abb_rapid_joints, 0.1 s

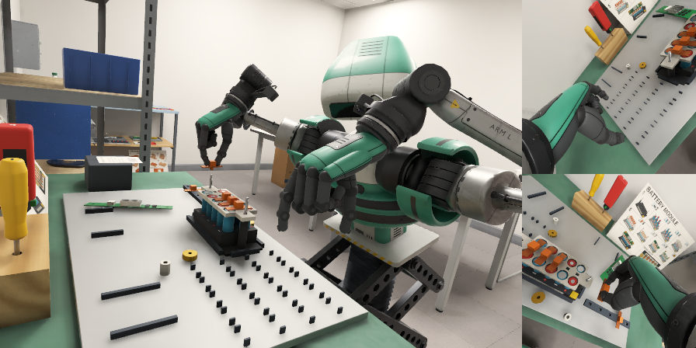R joints 125 51 -78 122 79 -94 69, 497 -117 145, -1 -1 -100, 100 1 -1, 3, tips 15 33 124, 16 60 125, 6 44 63, -10 42 56, -22 41 51. L joints 129 78 -83 117 93 -78 21, 511 270 147, 0 1 -100, -94 34 0, 53, tips 16 -1 125, 15 -93 125, 6 -43 74, -10 -41 66, -22 -39 59. Torso joints 121. Base. Camera 821 586 313, -54 -81 -24, -84 52 13
T_ROB_R: MoveAbsJ [125.2,50.6,-77.7,121.6,78.8,-94.1,68.7], vmax, fine, tool0;
T_ROB_R: g_MoveTo 3.4;
T_ROB_R: Set_thumb [15.4,33.4,123.7];
T_ROB_R: Set_index [16.0,59.6,125.2];
T_ROB_R: Set_middle [6.4,44.2,62.9];
T_ROB_R: Set_ring [-10.3,42.1,56.0];
T_ROB_R: Set_little [-21.8,41.0,51.1];
T_ROB_L: MoveAbsJ [129.0,77.9,-83.2,116.7,93.4,-78.2,21.2], vmax, fine, tool0;
T_ROB_L: g_MoveTo 52.9;
T_ROB_L: Set_thumb [15.6,-0.5,124.5];
T_ROB_L: Set_index [15.3,-93.4,125.4];
T_ROB_L: Set_middle [6.3,-43.3,74.4];
T_ROB_L: Set_ring [-9.6,-40.6,66.2];
T_ROB_L: Set_little [-21.6,-38.8,59.4];
Set_torso [121.0];
Set_base [0.0,0.0,0.0];

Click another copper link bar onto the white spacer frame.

T_ROB_R: MoveAbsJ [126.6,40.1,-78.1,115.5,78.3,-95.4,72.5], vmax, fine, tool0;
T_ROB_R: g_MoveTo 0.0;
T_ROB_R: Set_thumb [16.1,43.9,120.3];
T_ROB_R: Set_index [17.5,49.4,121.8];
T_ROB_R: Set_middle [6.4,45.0,62.4];
T_ROB_R: Set_ring [-10.2,43.7,55.4];
T_ROB_R: Set_little [-21.6,41.7,50.5];
T_ROB_L: MoveAbsJ [128.8,78.0,-83.4,116.8,93.3,-78.0,21.2], vmax, fine, tool0;
T_ROB_L: g_MoveTo 53.4;
T_ROB_L: Set_thumb [15.7,-1.1,124.5];
T_ROB_L: Set_index [15.4,-93.9,125.3];
T_ROB_L: Set_middle [6.3,-43.3,74.5];
T_ROB_L: Set_ring [-9.6,-40.6,65.9];
T_ROB_L: Set_little [-21.1,-39.1,59.5];
Set_torso [122.3];
